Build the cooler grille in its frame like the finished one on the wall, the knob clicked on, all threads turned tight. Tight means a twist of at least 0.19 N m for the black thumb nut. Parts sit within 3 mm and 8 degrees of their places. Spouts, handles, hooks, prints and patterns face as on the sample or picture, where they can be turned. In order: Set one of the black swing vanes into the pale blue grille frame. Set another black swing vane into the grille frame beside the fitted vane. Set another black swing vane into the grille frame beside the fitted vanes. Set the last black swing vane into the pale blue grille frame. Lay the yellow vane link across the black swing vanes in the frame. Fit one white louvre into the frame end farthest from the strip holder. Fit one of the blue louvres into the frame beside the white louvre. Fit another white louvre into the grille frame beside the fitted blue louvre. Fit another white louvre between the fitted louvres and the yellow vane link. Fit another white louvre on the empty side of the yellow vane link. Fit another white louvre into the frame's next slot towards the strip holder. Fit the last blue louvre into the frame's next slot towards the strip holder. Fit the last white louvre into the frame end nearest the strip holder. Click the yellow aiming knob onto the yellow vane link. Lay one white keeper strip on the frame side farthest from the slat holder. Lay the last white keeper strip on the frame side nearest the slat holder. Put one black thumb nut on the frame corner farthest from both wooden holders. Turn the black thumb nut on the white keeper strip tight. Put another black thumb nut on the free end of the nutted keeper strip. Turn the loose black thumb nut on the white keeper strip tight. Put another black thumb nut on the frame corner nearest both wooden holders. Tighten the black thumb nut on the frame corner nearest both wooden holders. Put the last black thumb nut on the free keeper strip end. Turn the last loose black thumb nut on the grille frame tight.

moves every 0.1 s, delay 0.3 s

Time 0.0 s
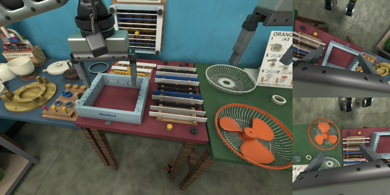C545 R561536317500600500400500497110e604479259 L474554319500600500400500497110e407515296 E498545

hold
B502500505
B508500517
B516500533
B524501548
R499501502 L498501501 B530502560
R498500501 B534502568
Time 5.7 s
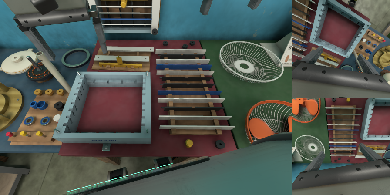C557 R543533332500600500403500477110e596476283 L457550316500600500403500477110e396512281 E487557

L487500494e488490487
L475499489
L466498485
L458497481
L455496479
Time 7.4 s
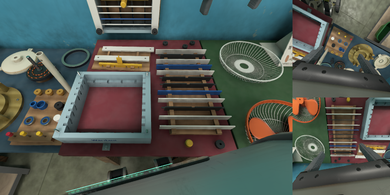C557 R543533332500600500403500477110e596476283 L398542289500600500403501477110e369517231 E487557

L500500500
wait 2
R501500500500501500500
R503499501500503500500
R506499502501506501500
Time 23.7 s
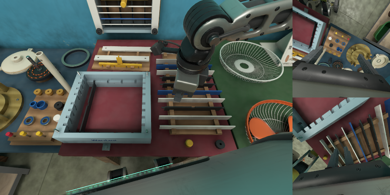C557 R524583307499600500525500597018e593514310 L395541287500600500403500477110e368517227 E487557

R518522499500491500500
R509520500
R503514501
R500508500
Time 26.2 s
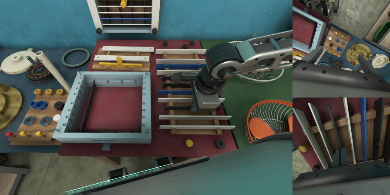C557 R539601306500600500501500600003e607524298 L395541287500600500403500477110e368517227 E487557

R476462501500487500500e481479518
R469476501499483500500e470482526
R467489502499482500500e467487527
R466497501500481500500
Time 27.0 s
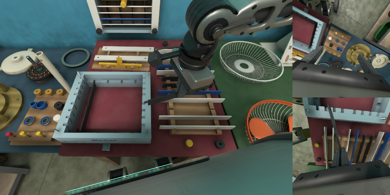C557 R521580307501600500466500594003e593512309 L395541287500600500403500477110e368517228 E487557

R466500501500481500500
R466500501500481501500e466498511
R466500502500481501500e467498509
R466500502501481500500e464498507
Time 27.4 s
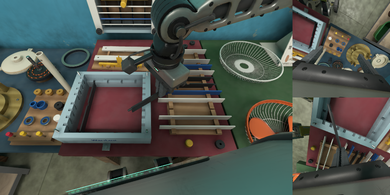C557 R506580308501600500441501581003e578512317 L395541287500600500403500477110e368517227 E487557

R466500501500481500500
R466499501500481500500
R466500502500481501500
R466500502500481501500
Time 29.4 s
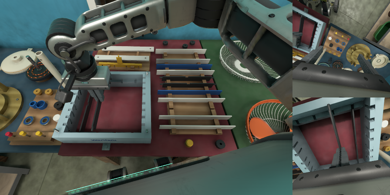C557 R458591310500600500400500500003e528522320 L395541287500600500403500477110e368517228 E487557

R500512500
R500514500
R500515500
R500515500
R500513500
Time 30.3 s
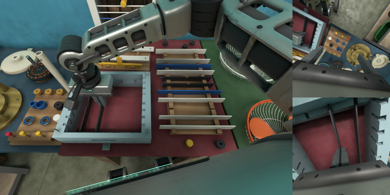C557 R458600310500600500400500500003e527526320 L395541287500600500403500477110e368517228 E487557

hold
R500501499
hold
R500501499500500500510
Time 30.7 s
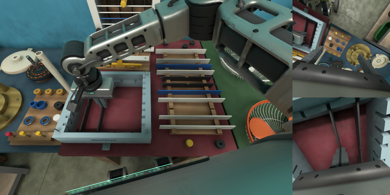C557 R458603310500600500400500500003e527528320 L395541287500600500403500477110e368517228 E487557

hold
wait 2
R500499500
R500493500
R500484500
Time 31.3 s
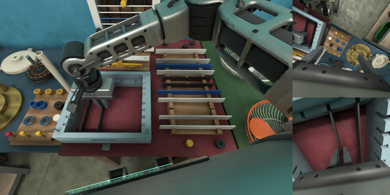C557 R458603310500600500400500500013e527528320 L395541287500600500403500477110e368517228 E487557

R501470501
R503460501500502500500
R512460505499507500500
R522466509499513500505e525477505
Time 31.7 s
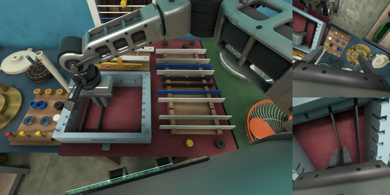C557 R458599310500600500400500500013e527526320 L395541287500600500403500477110e368517228 E487557

R530480512500517500500
R533492512500518500500
R534499513500519500500
R534500514500519500500
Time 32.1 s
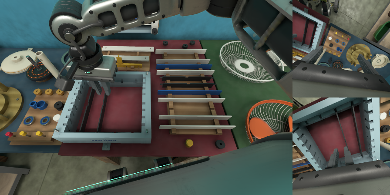C557 R465583312500600500401500513018e534517321 L395541287500600500403500477110e368517228 E487557

R534501513500519500500
R534501513500519499500
R534500514500519499500
R534500514500519500500
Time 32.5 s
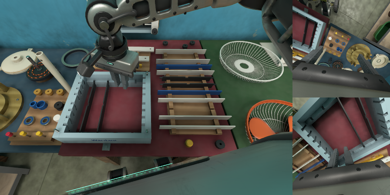C557 R479583318499600500408499540018e549515323 L395541287500600500403500477110e368517227 E487557

R534500513500519500500
R534500513499518500500
R534500513499518500500e530498491
R534501513500519500500e531497489
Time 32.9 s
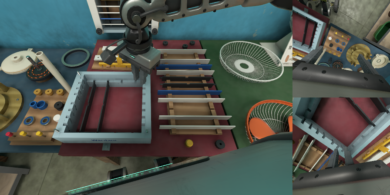C557 R494583324499600500423499564018e563515322 L395541287500600500403500477110e368517227 E487557

R533500513500519499500
R533500513500519499500
R534500513500519500500
R535501513500519500500
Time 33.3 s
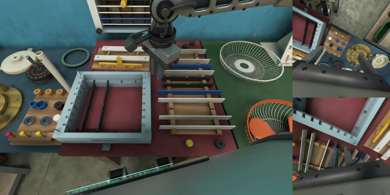C557 R508582329499600500444499583018e577514318 L395541287500600500403500477110e368517228 E487557

R534501514500519500500
R534501514500519500500
R534504513500518499500
R532509512500517499500
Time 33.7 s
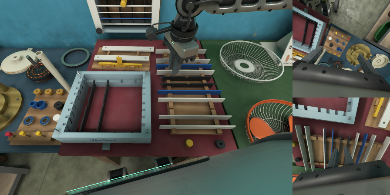C557 R523583335499600500469500595018e589515312 L395541287500600500403500477110e368517228 E487557

R524517510500514500500e512505491
R516523507500509500500e507505495
R508521503500504500500
R502515501
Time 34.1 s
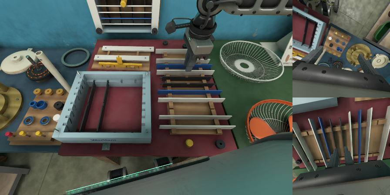C557 R536585340499600500495500600018e598517306 L395541287500600500403500477110e368517228 E487557

R499507500
hold
hold
hold
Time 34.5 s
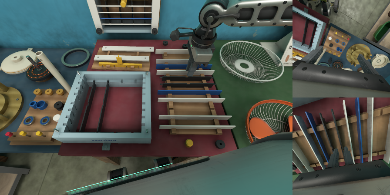C557 R539593341499600500501500600018e600519305 L395541287500600500403500477110e368517228 E487557

R500505500
R499512500
R499518500500500499500
R500521500
R500517500
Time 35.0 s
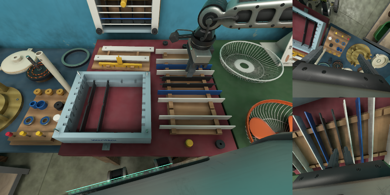C557 R539595341499600500501500600018e599520306 L395541287500600500403500477110e368517228 E487557

R500511500500500500482
hold
R500502500
hold
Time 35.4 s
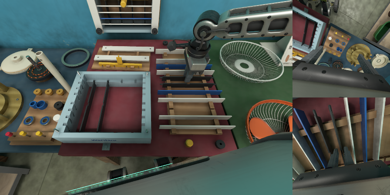C557 R539602341500600500501500600018e598523307 L395541287500600500403500477110e368517228 E487557

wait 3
R500493500
R500484500
R499470500501501500500
R497459498500503500500
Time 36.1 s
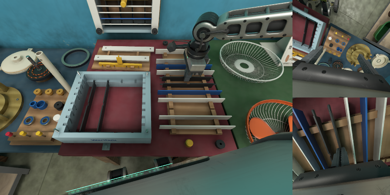C557 R539603341500600500501500600003e598523307 L395541287500600500403500477110e368517228 E487557

R489457494500508500500e498483500
R480462490500513500500e491481505
R474475488500517500500
R473489487499519500500
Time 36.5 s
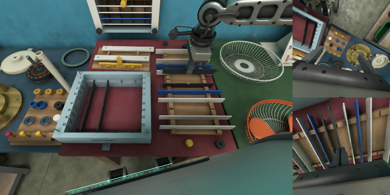C557 R538589341500600500504500600003e599519306 L395541287500600500403500477110e368517228 E487557

R472497487499519500500
R471500487500519500500
R471500487500519501500
R472500486500519501500
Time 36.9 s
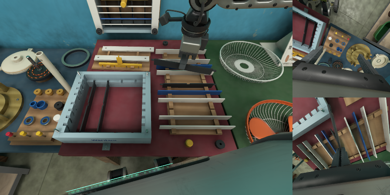C557 R527580335500600500529500596003e594514309 L395541287500600500403500477110e368517228 E487557

R472500486500519500500
R472500486500519500500
R472500487500520500500
R472500487500520501500e473495509
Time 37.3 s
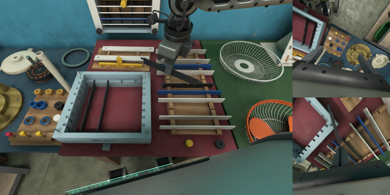C557 R515580330500600500554500584003e586513314 L395541287500600500403500477110e368517227 E487557

R471500487500519501500e473494508
R472500487500519500500
R472500487500519500500
R472500486500519500500
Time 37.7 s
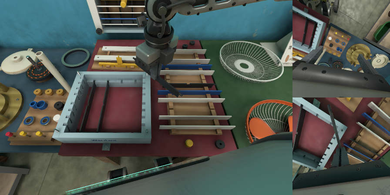C557 R503580324500600500575500566003e575511318 L395541287500600500403500477110e368517228 E487557

R472500486500519500500
R472500486500520500500
R472500487500520501500
R472501487500519501500
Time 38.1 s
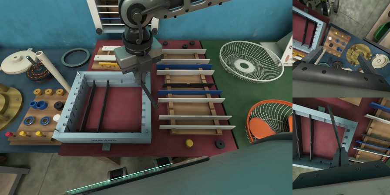C557 R491580318500600500591500542003e563510321 L395541287500600500403500477110e368517228 E487557

R472503487500518500500
R474507488500517500500
R482515491500512501500
R491521496500507501500
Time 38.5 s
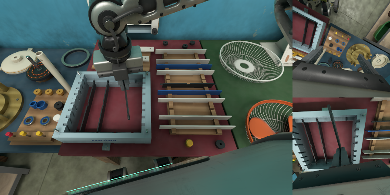C557 R479580313500600500599500515003e550509322 L395541287500600500403500477110e368517228 E487557

R497521499
R499517500
R500511500
R500507500
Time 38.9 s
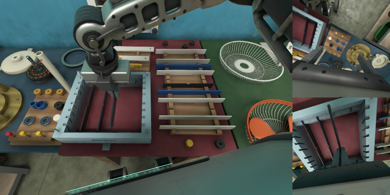C557 R472587310500600500600500499003e541512322 L395541287500600500403500477110e368517228 E487557

R500503500
hold
hold
R500503500500500499500
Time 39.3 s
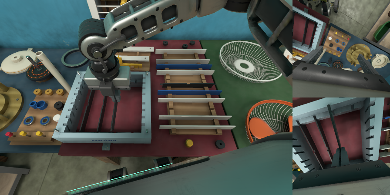C557 R472592310499600500600501500003e540515323 L395541287500600500403500477110e368517228 E487557

R501507501
R501512500
R500514500e497505500
R500515500500501500500e497505500
R500514501
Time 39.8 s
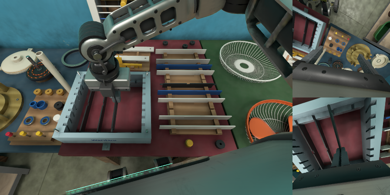C557 R472593310500600500600500500003e540516323 L395541287500600500403500477110e368517228 E487557

R500513500
R500511500
R500509500
R500507500
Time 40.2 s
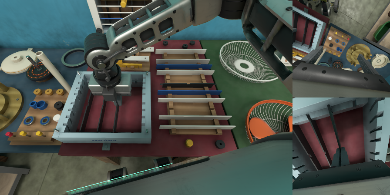C557 R473599310500600500600500499003e539519323 L395541287500600500403500477110e368517228 E487557

hold
hold
hold
R500501500500500500510
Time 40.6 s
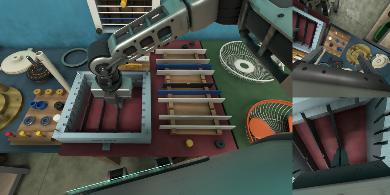C557 R472603310500600500600500499003e538521323 L395541287500600500403500477110e368517228 E487557

hold
hold
hold
R500496500
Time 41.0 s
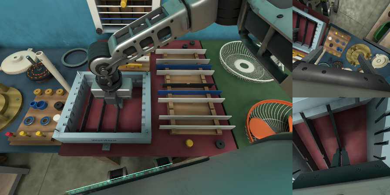C557 R472603310500600500600500499013e538521323 L395541287500600500403500477110e368517228 E487557

R500489500
R500477500
R500464500
R505459502500503500500
R514462505500510500500
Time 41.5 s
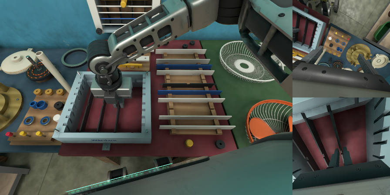C557 R472602310500600500600500499013e538520323 L395541287500600500403500477110e368517228 E487557

R522472508500515500505
R527486509500518500500
R528496509500519500500
R528500510500519499500
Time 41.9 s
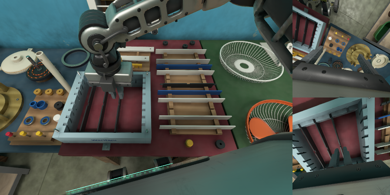C557 R475586311500600500600500493013e544512322 L395541287500600500403500477110e368517228 E487557

R528500510500519499500e526495497
R528500510500519500500e528496496
R528500510500518500500e528497495
R528501510500518500500
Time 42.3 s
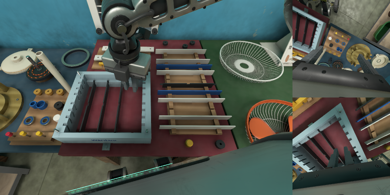C557 R487582315500600500594500466018e556509322 L395541287500600500403500477110e368517228 E487557

R528500509500519500500
R528500509500519500500
R528500510500519499500
R528500510500519499500
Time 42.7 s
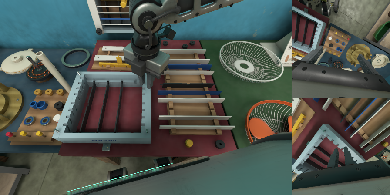C557 R499583319500600500581500442018e568508320 L395542287500600500403500477110e368517227 E487557

R528500509500519500500
R528500509500519500500
R528500510500519500500
R528500510500518500500
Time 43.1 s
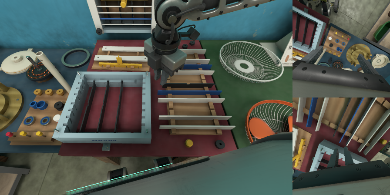C557 R511583323500600500562500421018e580508316 L395542287500600500403500477110e368517227 E487557

R528500510500518500500e521500486
R528500509500519499500
R527502509500519499500
R527507509500519500500
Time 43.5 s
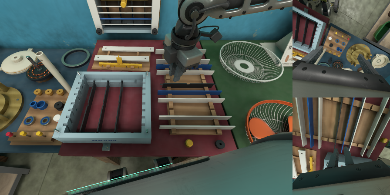C557 R523583327500600500538500407018e591510310 L395542287500600500403500477110e368517227 E487557

R524513508500516500500
R518520506500511500500
R510522504500506500500
R504518502
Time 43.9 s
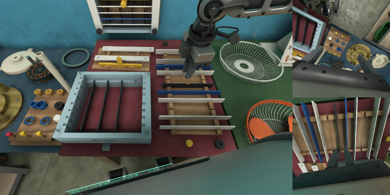C557 R534584331500600500510500401018e599511304 L395542287500600500403500477110e368517227 E487557

R500511500
R499505500
hold
hold
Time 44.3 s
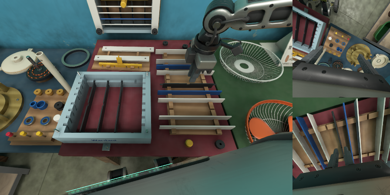C557 R539592333500600500499500400018e601515303 L395542287500600500403500477110e368517227 E487557

hold
R500505500
R499511500
R499518500
R500521500
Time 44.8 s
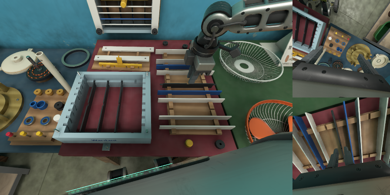C557 R539593333500600500500500400018e601515303 L395542287500600500403500477110e368517227 E487557

R500518500e496503504
R500511500500500500482
R500505501
R500502500500501500500
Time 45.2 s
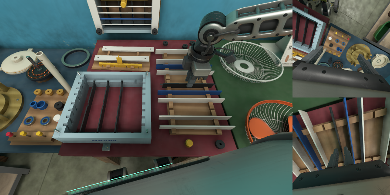C557 R539600333500600500500500400018e600518305 L395542287500600500403500477110e368517227 E487557

hold
hold
hold
hold
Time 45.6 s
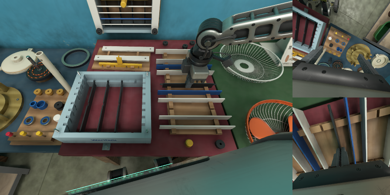C557 R539602333500600500499500400003e599518306 L395541287500600500403500477110e368517228 E487557

hold
R500494500
R500485500
R499470500500499500500
R497459499500497500500
R491456496500492500500
R484462493500487500500
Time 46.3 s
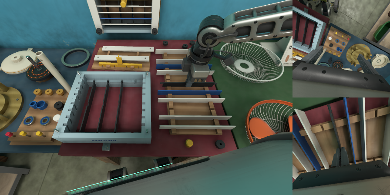C557 R539600333500600500499500400003e600517305 L395541287500600500403500477110e368517227 E487557

R479476491500483499500e488487508
R478489490500481499500e486489510
R478497490499481500500e484493511
R478500490499481501500
